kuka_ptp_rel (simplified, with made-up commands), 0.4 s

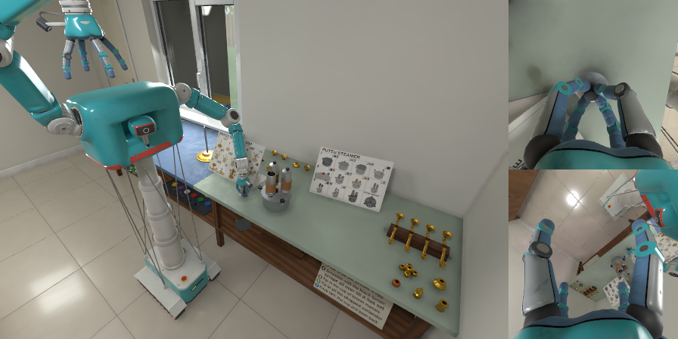R joints 151 55 -109 67 144 -115 -48, 365 -209 847, 0 0 -100, 0 100 0, 126, tips 0 -73 123, 72 0 123, 0 72 123, -72 0 123. L joints 31 53 -77 77 -119 47 -22, 352 392 28, 1 0 -100, 47 -89 0, 12, tips 0 10 122, 15 0 122, 0 -15 122, -10 0 122. Torso joints 658. Base. Camera 1112 -496 970, -50 67 -55, 80 60 0

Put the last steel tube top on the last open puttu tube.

L: PTP_REL {A1 1.79, A2 6.46, A3 1.29, A4 10.80, A5 0.05, A6 4.77, A7 3.81}
L: GRIP(0.1)
